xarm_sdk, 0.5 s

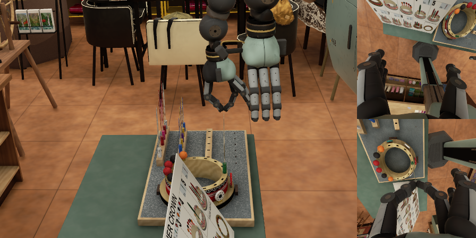R 429 -83 1102, -11 1 -99, -99 11 11, 0, tips 0 -9 144, 23 78 145, 0 6 147, -23 79 145. L 387 215 1258, 0 0 -100, 0 -100 0, 126, tips 0 76 145, 23 -74 147, 0 -74 147, -23 -74 147. Base. Camera 589 1218 1727, -2 -89 -45, -100 5 -5
right.set_servo_cartesian([429.2, -82.9, 1101.9, 173.9, 0.1, -96.6])
right.set_gripper_position(0)
right.move_thumb(0.0, -8.9, 144.1)
right.move_index(23.0, 78.1, 144.8)
right.move_middle(0.0, 5.5, 146.6)
right.move_ring(-23.0, 78.6, 144.9)
left.set_servo_cartesian([387.1, 215.0, 1257.9, 179.9, 0.1, 0.1])
left.set_gripper_position(850)
left.move_thumb(0.0, 75.7, 144.9)
left.move_index(23.0, -74.0, 146.6)
left.move_middle(0.0, -74.0, 146.6)
left.move_ring(-23.0, -74.0, 146.6)
base.move(0.0, 0.0, 0.0)

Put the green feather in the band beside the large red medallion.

right.set_servo_cartesian([428.8, -83.0, 1103.3, 173.9, 0.1, -96.6])
right.set_gripper_position(21)
right.move_thumb(0.0, -13.5, 143.9)
right.move_index(23.0, 79.0, 144.4)
right.move_middle(0.0, 9.7, 146.6)
right.move_ring(-23.0, 79.4, 144.5)
left.set_servo_cartesian([386.9, 214.9, 1257.9, 180.0, 0.1, 0.1])
base.move(0.0, -0.1, 0.0)
